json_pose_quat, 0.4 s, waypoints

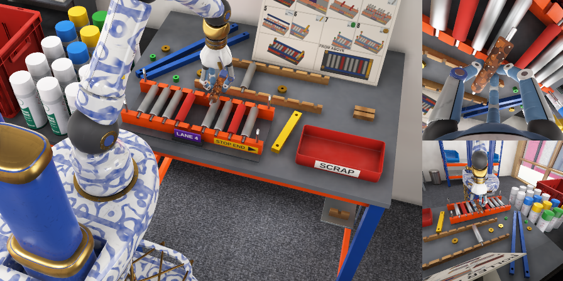R 477 -130 102, -2 1 -100, -7 100 1, 20, tips 0 -26 153, 11 10 146, -10 10 146. Base. Camera -529 -518 1077, 61 25 -75, 36 -93 -1
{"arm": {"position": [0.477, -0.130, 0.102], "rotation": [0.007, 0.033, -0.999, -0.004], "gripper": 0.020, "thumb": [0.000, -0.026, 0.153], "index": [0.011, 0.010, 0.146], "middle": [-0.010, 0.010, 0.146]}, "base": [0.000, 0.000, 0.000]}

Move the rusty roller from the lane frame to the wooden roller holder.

{"arm": {"position": [0.621, -0.212, 0.079], "rotation": [0.004, 0.033, -0.999, -0.003], "gripper": 0.005, "thumb": [0.000, -0.007, 0.146], "index": [0.006, -0.003, 0.141], "middle": [-0.005, -0.001, 0.141]}}
